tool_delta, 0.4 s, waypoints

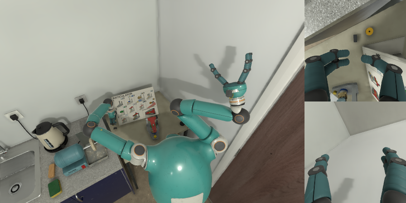R 298 363 560, -23 -77 60, 68 -57 -47, 126, tips 0 -75 146, 12 74 147, -12 74 147. L -385 1082 824, 0 100 0, -2 0 100, 24, tips 0 21 130, 12 -20 130, -12 -20 130. Base. Camera 2045, -4 72 70, 100 5 0

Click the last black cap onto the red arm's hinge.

R499499500i500500500m500500500 L522499548500500491500t500500500i500500500m500500500
